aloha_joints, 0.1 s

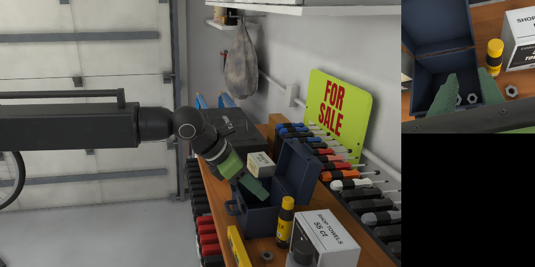R joints 95 274 8 -48 168, -4 -964 138, 4 -67 -74, -100 -8 1, 34. Torso joints 807. Camera -609 -743 565, 91 -12 -40, -13 -99 -1
[1.653, 0.274, 0.133, -0.839, 2.928, 0.31, 0.807]

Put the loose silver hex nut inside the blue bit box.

[1.734, 0.278, 0.206, -0.847, 2.832, 0.38, 0.807]
